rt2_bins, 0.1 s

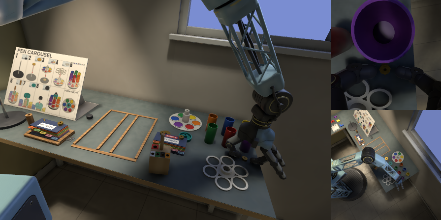R 549 -592 808, 9 -6 -99, -45 -89 2, 31, tips 0 -28 158, 30 125 157, 0 26 160, -30 124 157. Camera 55 -239 1268, 88 -4 -48, 1 -100 9

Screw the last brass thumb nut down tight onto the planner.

0 128 128 127 128 128 128 203 128 128 128 128 128 128 128 128 128 128 128 128
